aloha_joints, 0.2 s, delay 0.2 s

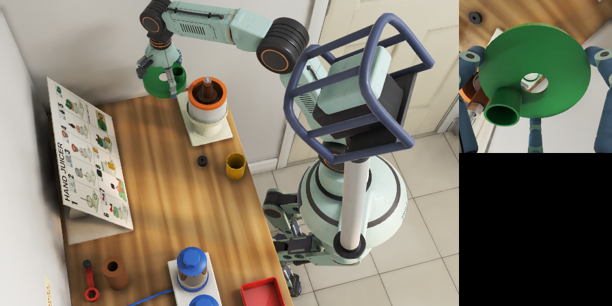R joints 11 20 77 2 73 38, 517 -95 259, 0 1 -100, 65 -76 -1, 121, tips 0 -69 147, 59 34 147, -59 34 147. Torso joints 186. Base. Camera 113 863 1570, 10 -50 -86, -97 -26 4
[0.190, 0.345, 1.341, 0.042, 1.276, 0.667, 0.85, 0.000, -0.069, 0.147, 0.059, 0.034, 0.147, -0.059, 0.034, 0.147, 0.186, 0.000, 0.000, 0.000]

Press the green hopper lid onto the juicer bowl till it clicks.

[0.252, 0.164, 1.475, 0.054, 1.325, 1.279, 0.75, 0.000, -0.041, 0.148, 0.022, 0.012, 0.144, -0.022, 0.013, 0.145, 0.186, 0.000, 0.000, 0.000]
